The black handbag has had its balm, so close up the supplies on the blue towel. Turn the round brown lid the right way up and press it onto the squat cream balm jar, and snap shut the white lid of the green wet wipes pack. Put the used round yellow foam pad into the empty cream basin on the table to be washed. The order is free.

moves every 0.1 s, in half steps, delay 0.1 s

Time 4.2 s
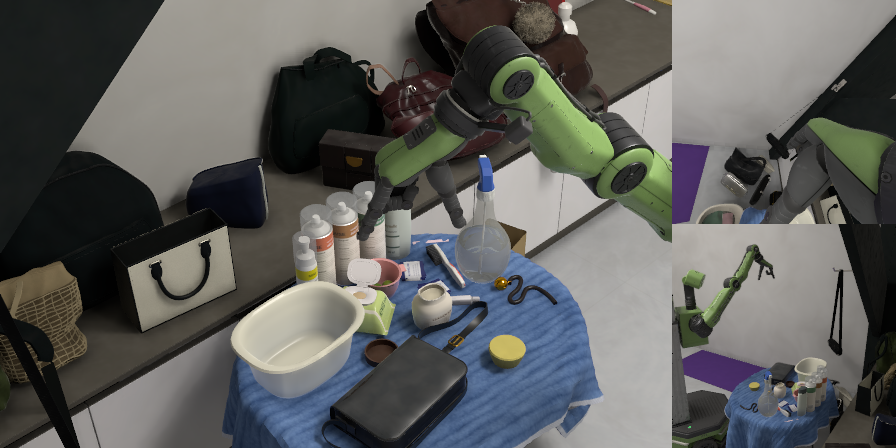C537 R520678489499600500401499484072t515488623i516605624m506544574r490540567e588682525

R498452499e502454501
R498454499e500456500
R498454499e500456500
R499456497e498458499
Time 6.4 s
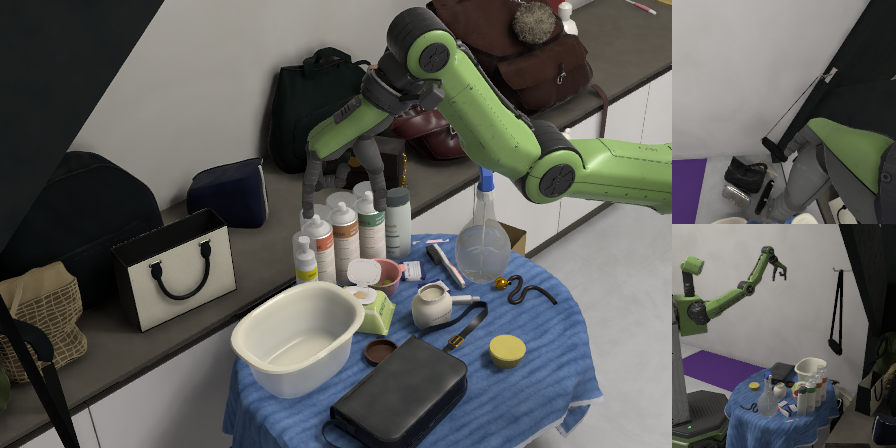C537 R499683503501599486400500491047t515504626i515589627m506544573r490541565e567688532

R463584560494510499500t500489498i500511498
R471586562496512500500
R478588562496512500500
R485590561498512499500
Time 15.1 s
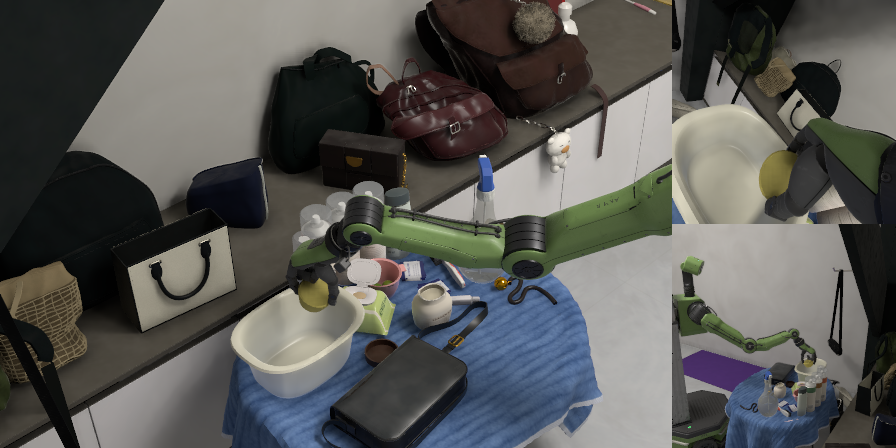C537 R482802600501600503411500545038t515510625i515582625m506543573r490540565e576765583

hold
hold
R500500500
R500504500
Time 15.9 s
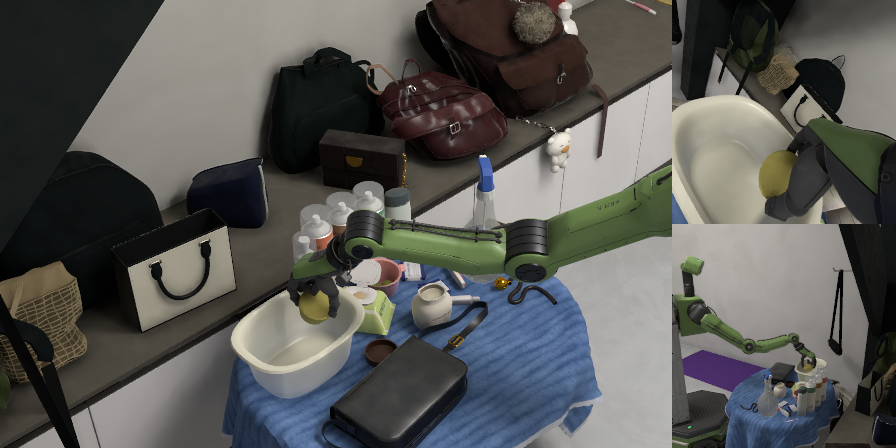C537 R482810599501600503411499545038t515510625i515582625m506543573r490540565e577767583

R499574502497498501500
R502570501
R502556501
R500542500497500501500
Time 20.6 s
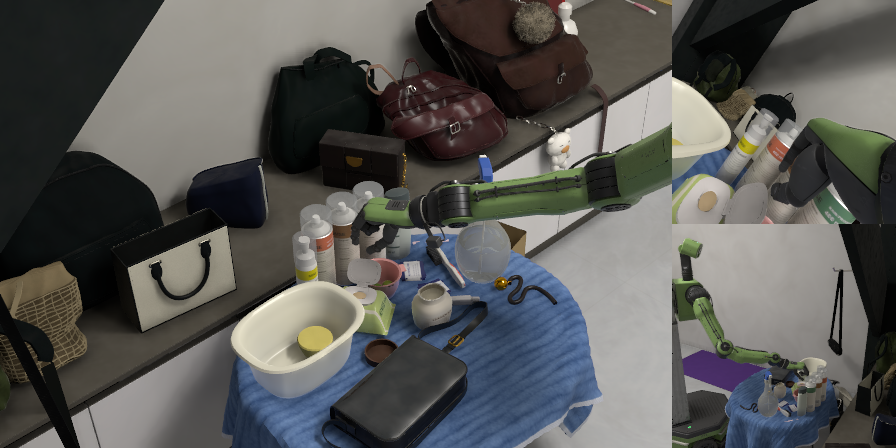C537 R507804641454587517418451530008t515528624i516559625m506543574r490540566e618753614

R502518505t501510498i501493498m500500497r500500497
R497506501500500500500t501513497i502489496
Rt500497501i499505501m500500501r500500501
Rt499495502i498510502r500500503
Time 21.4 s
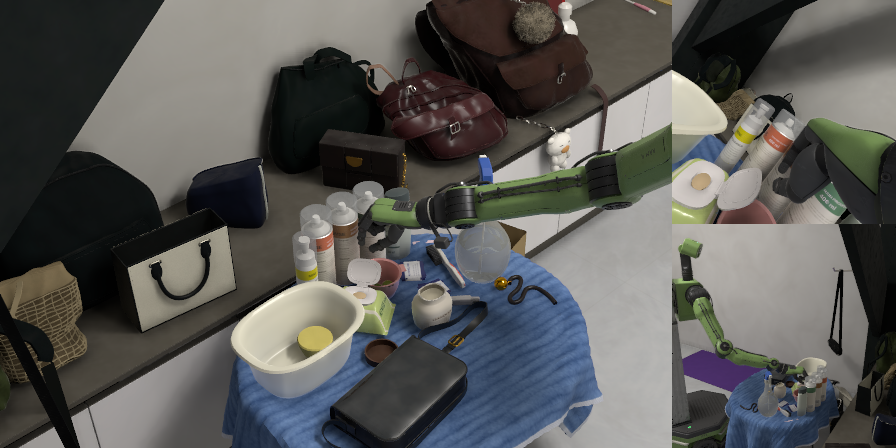C537 R508808644453587517418450528001t515535624i516557626m506543574r490540566e618754613

R498538499t500505500
R500534500t500504500i501495500
R499524497t500504500
R498504495500498500500t500503499i500495499
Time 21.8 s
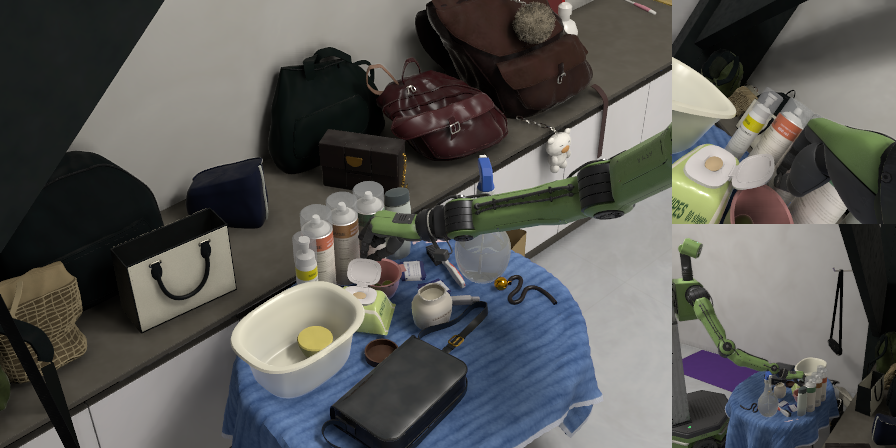C537 R508816644453587516418450528000t515540624i517553626m506543574r490541566e613755609

R497488488t500508497i501490497m500500498r500500498
R499478484500498500500t500505498i501493498m500500497r500500497
R497476479500498500500m500500497
R493478472499498497500m500500497r500500497
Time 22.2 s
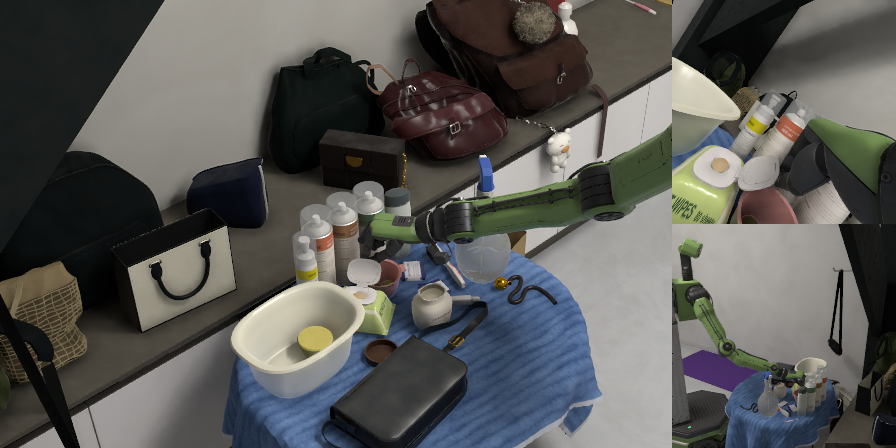C537 R508815642453587516418450527000t515540624i517551625m506544573r490541564e614756609

R490482465498500495500t501510497i501491497m500500497
R490486460496508489500t501509497m500500497r500500497
R488492459494514484500t501507498i501493498m500500497r500500497
R484496458492520479500t501507498m500500497r500501497
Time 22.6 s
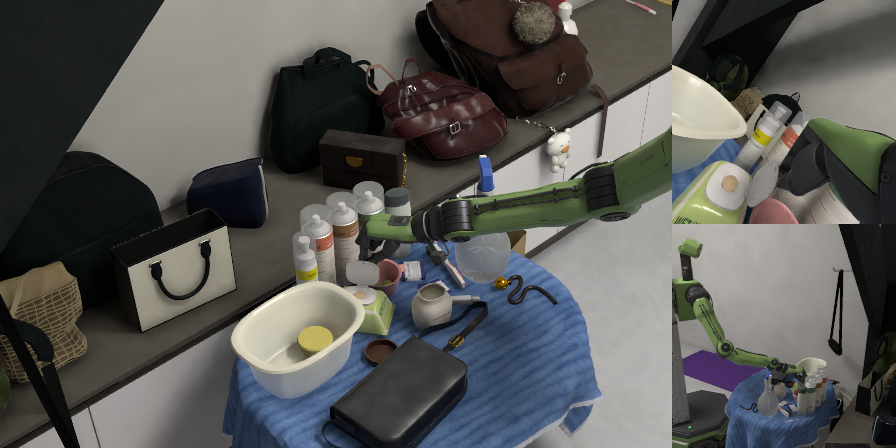C537 R506811635456589515416454529000t515540624i517551625m506544569r490541561e616757608

R484502458489522475500t501509497i501492497m500500497
R486508458488522474500t501508498i501495498m500501499r500501499
R486516463488520474500t501507499i501497499m500500501r500500501
R487522470489516477500t501506499i500499500m500500504r500499503
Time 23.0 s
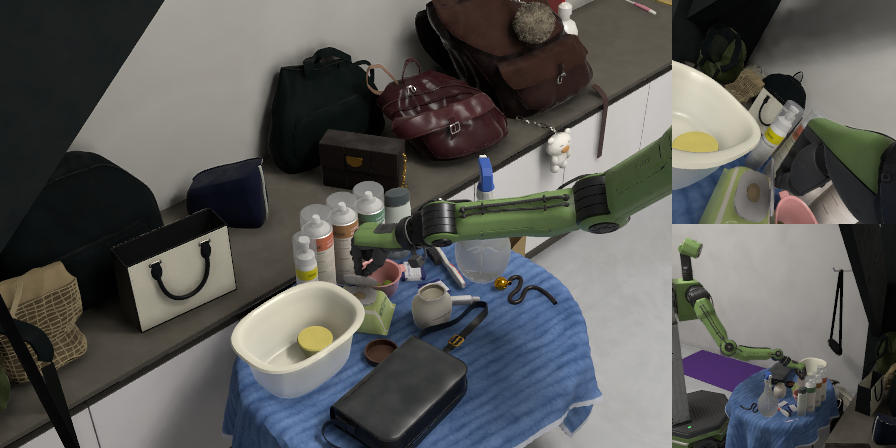C537 R504812626474596513415471545000t514540625i517549625m506544566r490542558e609758602

R491526476489512482500t501504499i500501500m500499505r500499505
R498530486m500500505r500499505
R501530494497500497500t501506498i501496499r500500503
R502528501t500504499i500499500
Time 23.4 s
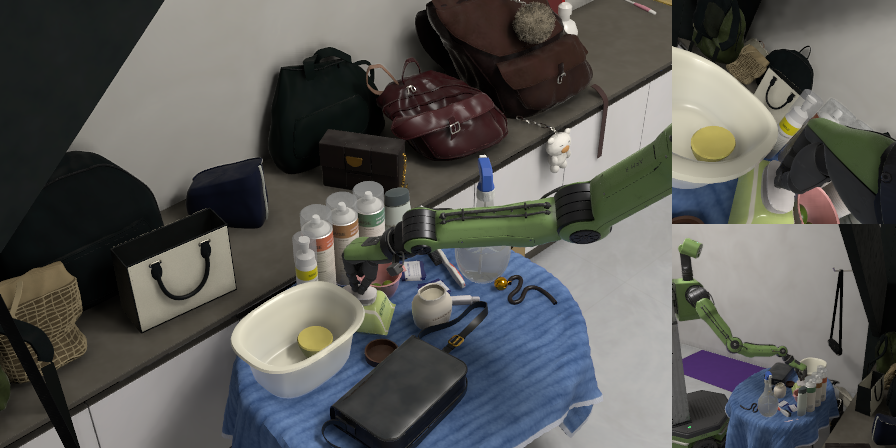C537 R502817621488599508417486554000t515540625i517551625m506543571r490540563e601757595

R504530502498498499500t500505498i500498499m500500501r500500501
R506534505t502516494i503486494m500500498r500500498
R509538509t502515494i503483493m500500497r500500497
R509536509t502512495i502483493
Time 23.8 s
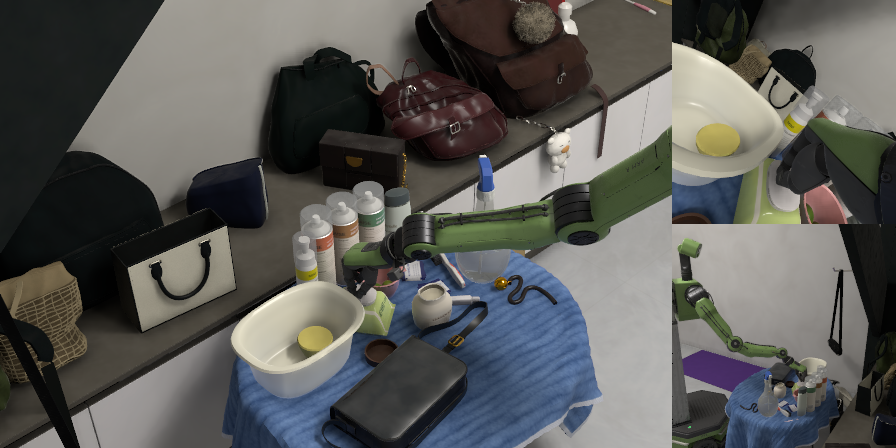C537 R502819620487599507417485553000t514544624i517554626m506544572r490540564e599757594

Rm500500497r500500497
Rt503509497m500500497r500500497
Ri495491496m500500497
R515534500m500500497r500501497
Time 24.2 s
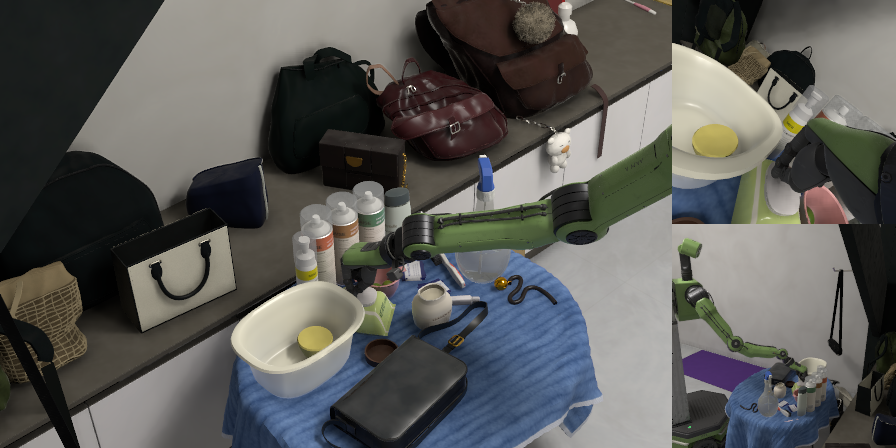C537 R501820621486599507417484553000t513551620i524546624m506544568r490541560e599757594

R514528502t503506498i496490496m500500497
R513512506t507507498r500501498
R511494505503502495500t508507498
R507476499503500499500t508500500i500499499m500499502r500500502
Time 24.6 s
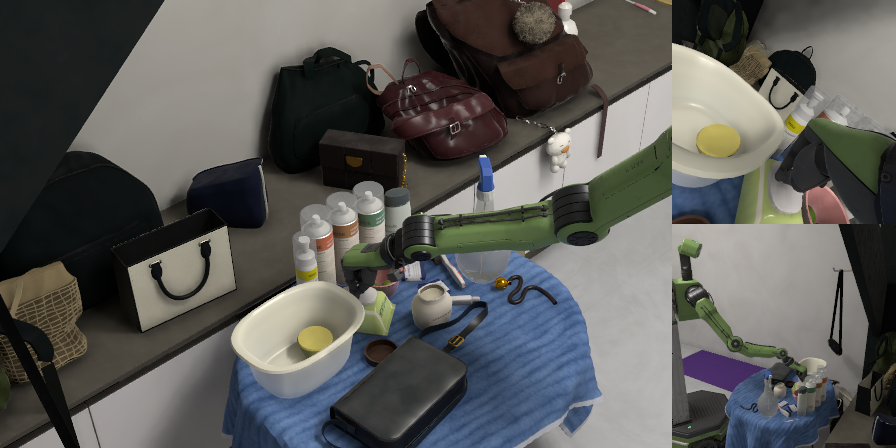C537 R502820620487599507417485553000t508549621i518545624m506544565r490542557e599757594

R509466486501498507500t508489502i499510501m500498504r500499505
R521486468496494518500t507483502i498519503m500500508r500499507
R534514454488490525500i498519503m500500506r500499506
R540528446484488530500t506486503i499515503m500501505r500499505
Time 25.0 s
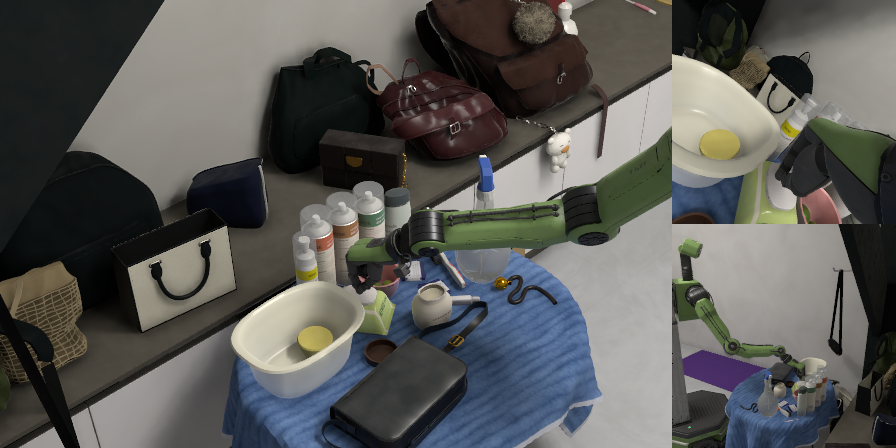C537 R504815617482598506417481552000t508545621i518547623m506543569r490541561e607760597

R539526443481486531500r500500503
R537526444480484528500t500499501
R529528452482484525500
R511530467489490515500i499500500
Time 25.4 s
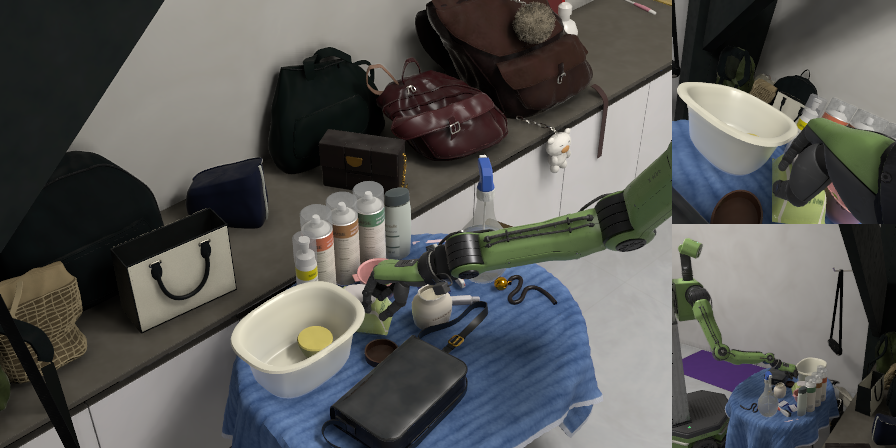C537 R512820606461592491417470547007t514531624i517562626m506544574r490540566e622765598

R497528483t501500500
R492516494499498502500t501500500
hold
R502500501500500500500
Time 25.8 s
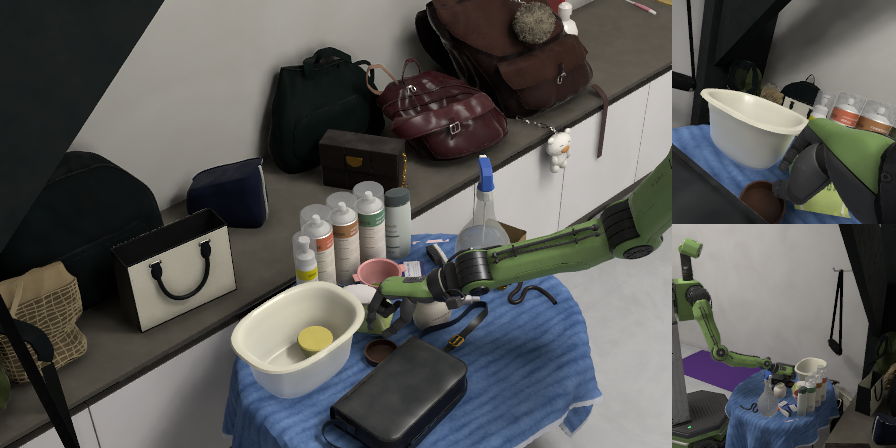C537 R512826601456588485417466544006t515532624i516562626m506544574r490540566e623767595

hold
R498502499
R490510498
R479518497
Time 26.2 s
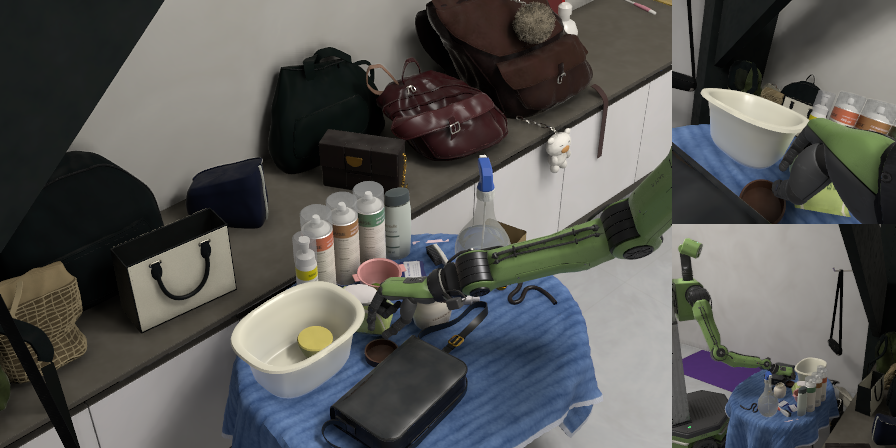C537 R512826601456588485417466544006t515532624i516562626m506544574r490540566e623767595

R473528496
R471530495
R480528495500500500500
R489522499
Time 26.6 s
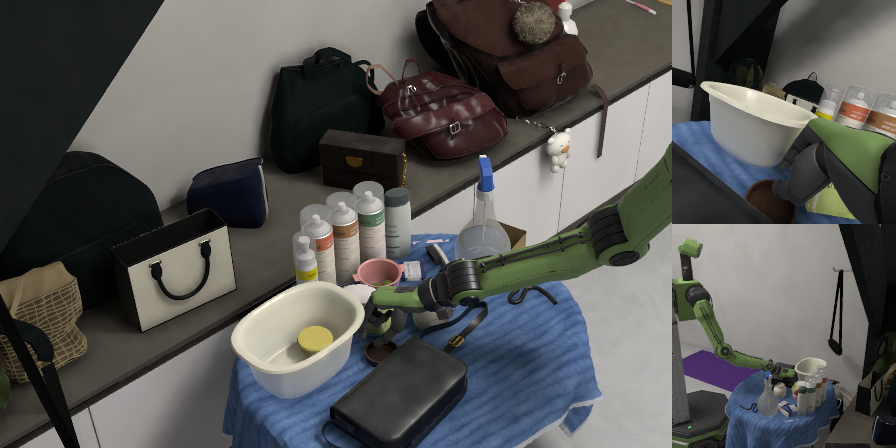C537 R507831600455588485417466545006t515532624i516562626m506544574r490540566e615767590

R496518500
R500514500
R500508500
hold
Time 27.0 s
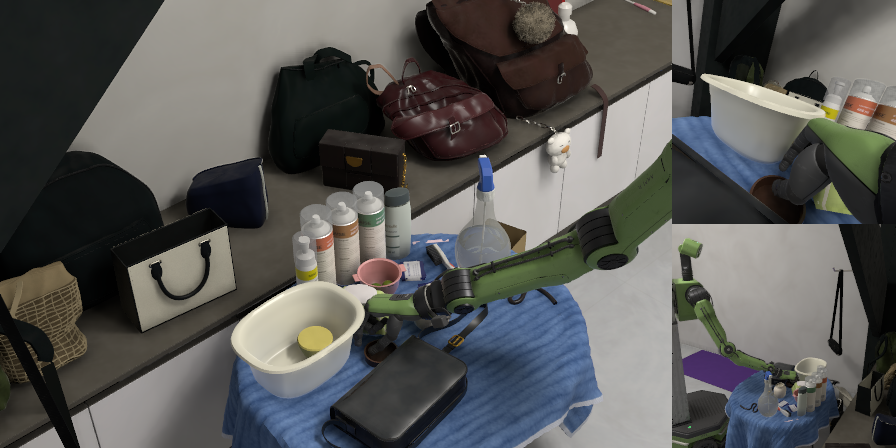C537 R506835600455588485417466545005t515533624i516562626m506544574r490540566e610766588

hold
Rt499502501i500494500
hold
Rt499503501i500493500
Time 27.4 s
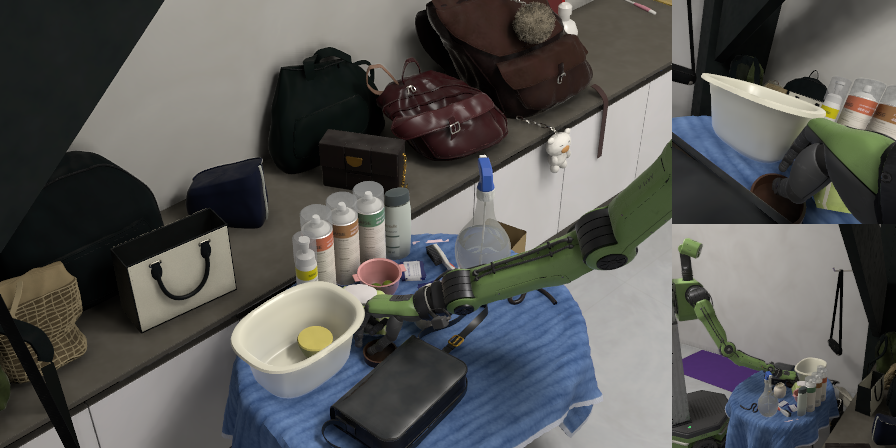C537 R506835600455588485417466545002t516535624i516560626m506544574r490540566e610766587

Rt499504500i501493499
Rt499505500i500497500
R502504501t500505500
R502504501t500501499i501495498
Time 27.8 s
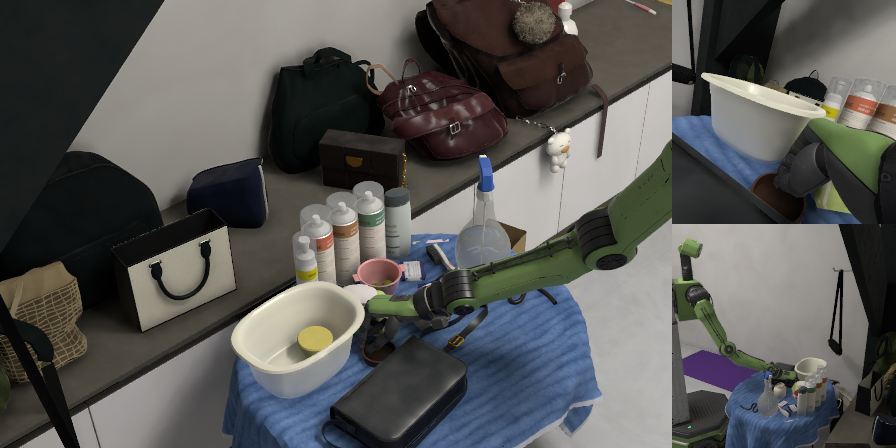C537 R506835600455588485417466545000t515540625i516556627m506544574r490540566e610766587

Rt501505497i502488496m500500499r500500498
Rt501510496i503483494m500500497r500500497
Rt501513495i503483494
Rm500500497r500500497
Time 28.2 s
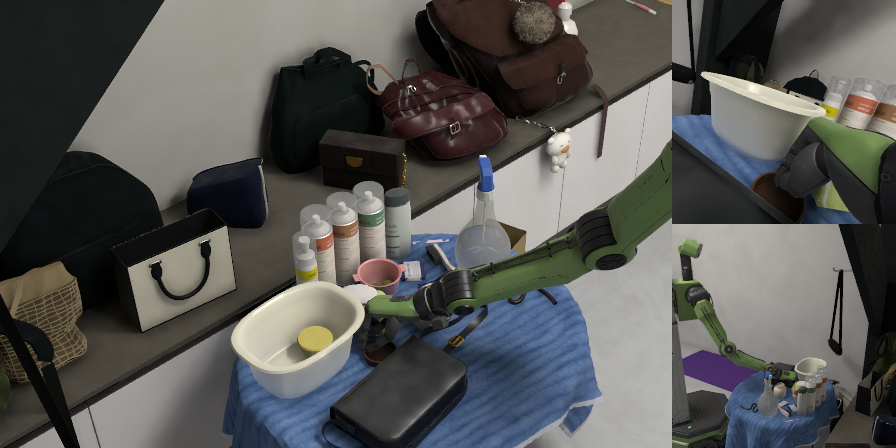C537 R506836600455588485417466545000t516541624i516554626m506544573r490540565e610766587

Rm500500497r500500497
Rm500500497
Rm500500497r500500497
hold
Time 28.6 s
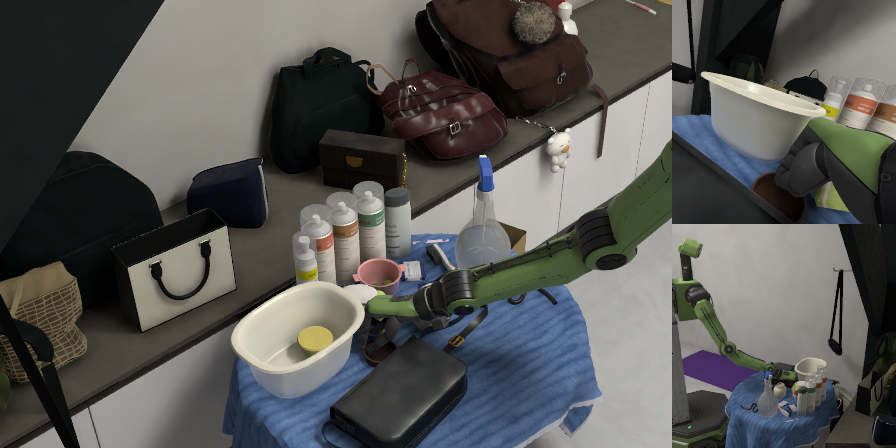C537 R506836600455588485417466545000t516542624i517553626m506544568r490541561e610766587

Rm500500497r500501497
hold
R500498500
R500490500m500500497r500501498
R501480503
R505468509
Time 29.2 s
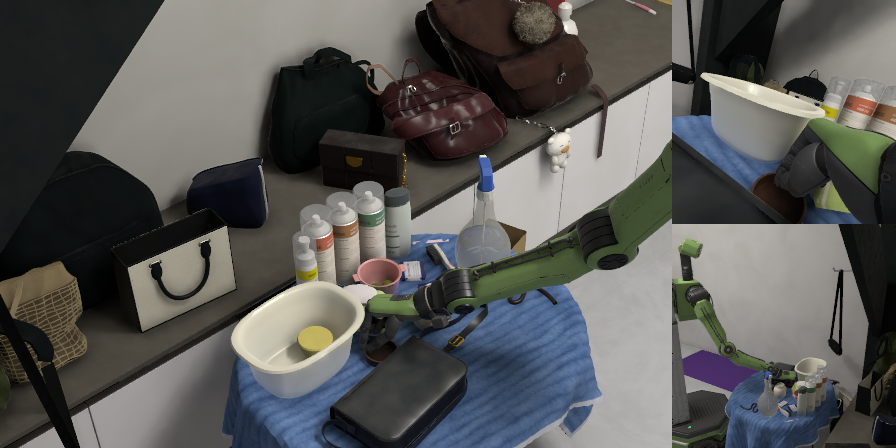C537 R506835600456588485417466545000t516541624i517553626m506544564r490542557e611766588

R510460516502502501500
R517454521
R518452524501502503500
R514462517
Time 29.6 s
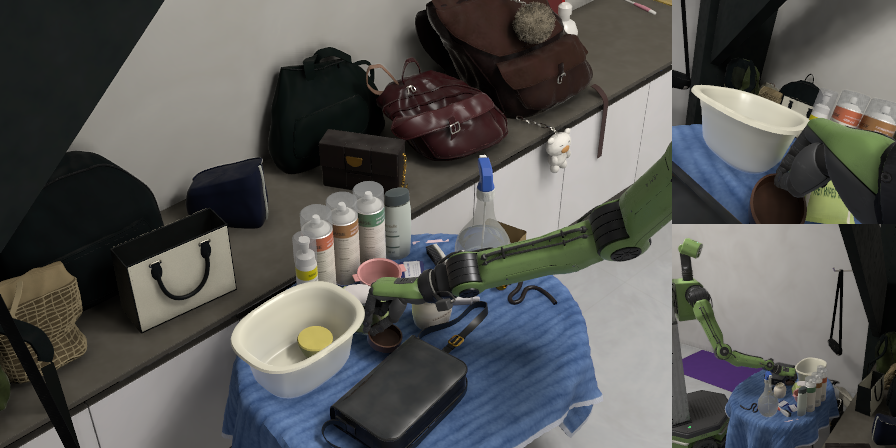C537 R508826604455588487418465545000t515541624i517552626m506544563r490542556e617766593

R510474511
R504488506
hold
R498500499500500500500
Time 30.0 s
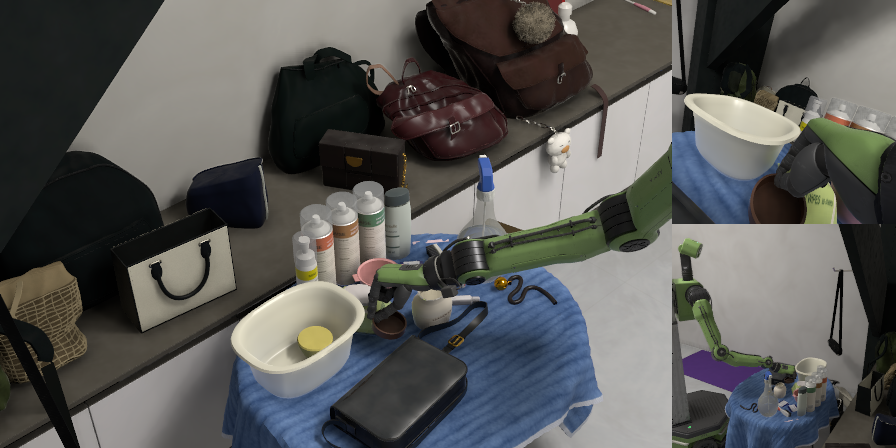C537 R510821606454588487419464546000t515541624i517552626m506544563r490542556e622765598

Rt503513495i502486494m500501500r500501499
R501494498
R505482498504498500500
R511472496509492500500
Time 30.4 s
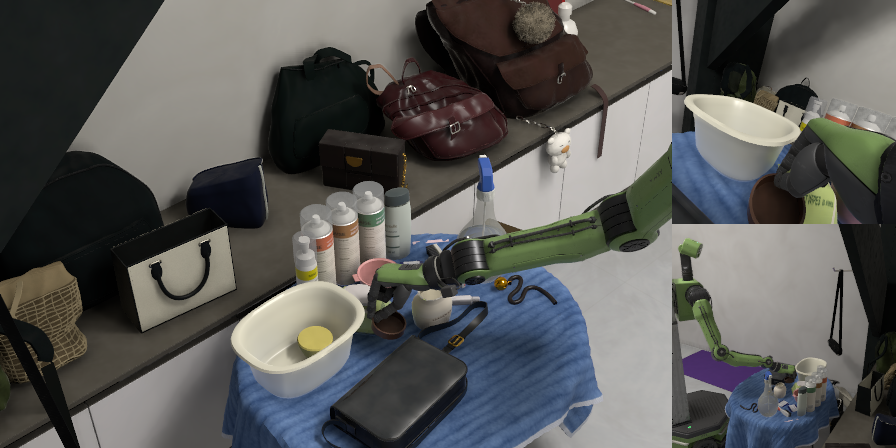C537 R510820606454588487418464546000t516541624i516552626m506545563r490543555e622765598

R522474490517486501500
R534482485524478500500
R539486483526474501500
R541488484528474502500
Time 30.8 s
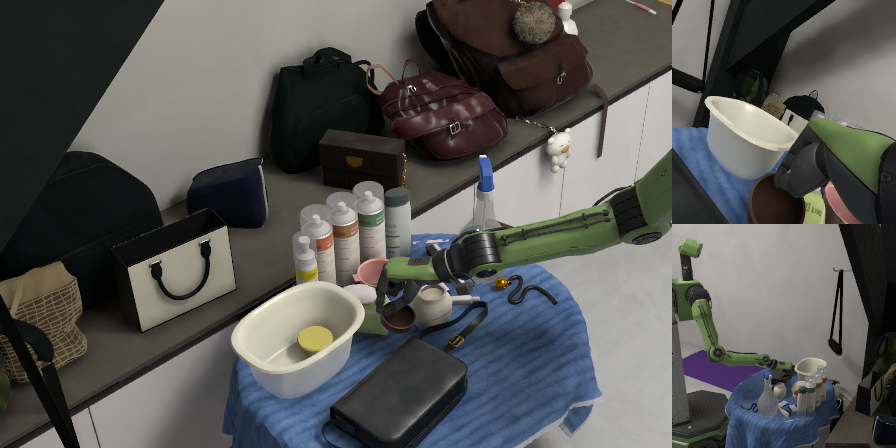C537 R515815604455589494414459530000t516541624i516552626m506545563r490543555e628764602

R542488482529474500500
R540488481529474500500
R540488481528474502500
R541488484528474502500
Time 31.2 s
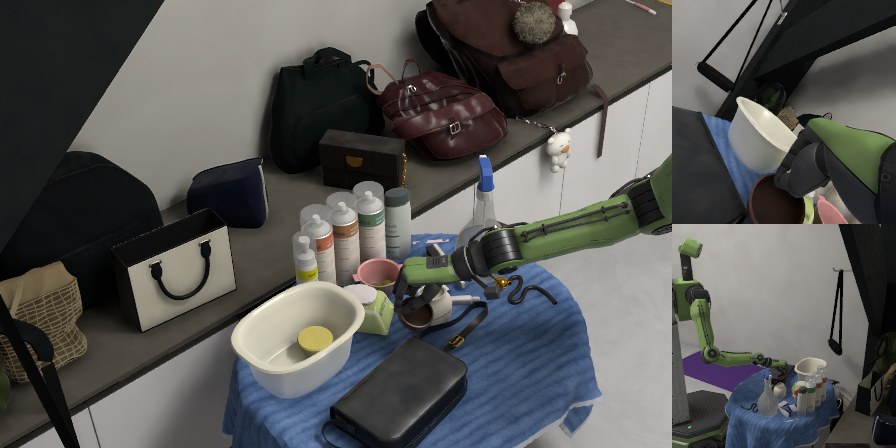C537 R524813601455589505411454504000t516541624i516552626m506545563r490543555e637763606

R542490484528474502500
R541488484527474504500
R541488484527474504500
R541490484527474504500
